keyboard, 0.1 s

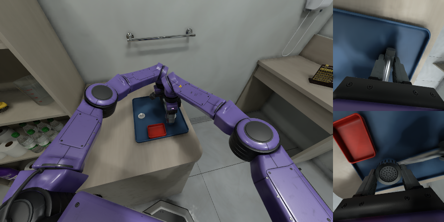R 22 513 434, 0 100 0, -9 0 100, 59. L -13 543 580, 9 100 2, 97 -9 23, 24. Base. Head 16 48. Camera 566, 0 74 67, 100 0 0

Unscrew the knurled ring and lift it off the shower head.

R> x9 L> z33
